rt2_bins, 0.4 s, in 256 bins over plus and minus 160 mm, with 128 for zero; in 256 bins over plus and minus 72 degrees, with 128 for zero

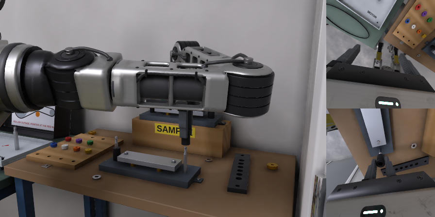R 297 -420 120, 0 0 -100, 94 -33 0, 23. L 368 168 244, 0 0 -100, 0 -100 0, 110. Base. Camera -471 -427 347, 97 9 -21, 9 -100 0

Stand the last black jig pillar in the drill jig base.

0 128 128 122 128 128 128 255 128 128 128 128 128 128 0 128 128 128
